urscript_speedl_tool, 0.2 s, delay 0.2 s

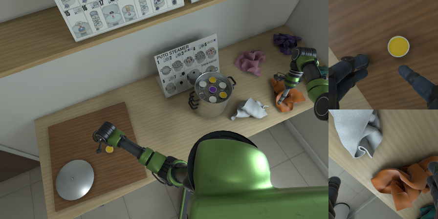R 612 950 564, 1 100 7, 21 -7 97, 126, tips 0 -75 146, 12 74 147, -12 74 147. L -347 1031 290, 9 100 -2, -98 9 20, 45, tips 0 31 145, 12 -30 146, -12 -30 146. Base. Camera 1131, -4 90 43, 100 5 0

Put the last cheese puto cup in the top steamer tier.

speedl(in_tool([0.000, 0.000, 0.000, 0.00, 0.00, 0.00]), a=5) # right
rq_move(0) # right
set_thumb([0.000, 0.000, 0.000]) # right
set_index([0.000, 0.000, 0.000]) # right
set_middle([0.000, 0.000, 0.000]) # right
speedl(in_tool([0.006, 0.002, 0.008, 0.00, 0.00, 0.00]), a=5) # left
rq_move(165) # left
set_thumb([0.000, 0.000, 0.000]) # left
set_index([0.000, 0.000, 0.000]) # left
set_middle([0.000, 0.000, 0.000]) # left
set_base([0.000, 0.000, 0.00])
